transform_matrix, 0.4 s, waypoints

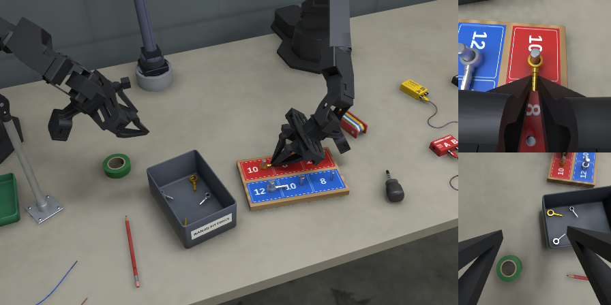R 363 -131 185, -4 58 -82, 100 4 -2, 66. L 444 146 29, -13 -61 -78, -98 21 0, 5. Camera 1141 -260 846, -66 28 -70, 40 92 -1
right matrix: -0.024 0.999 -0.041 0.363 0.815 0.043 0.578 -0.131 0.579 -0.020 -0.815 0.185; gripper: 0.066
left matrix: -0.163 -0.978 -0.127 0.444 -0.765 0.207 -0.610 0.146 0.624 -0.002 -0.782 0.029; gripper: 0.005

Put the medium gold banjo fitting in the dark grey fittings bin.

left matrix: -0.152 -0.981 -0.121 0.444 -0.770 0.194 -0.607 0.142 0.619 0.001 -0.785 0.070; gripper: 0.000
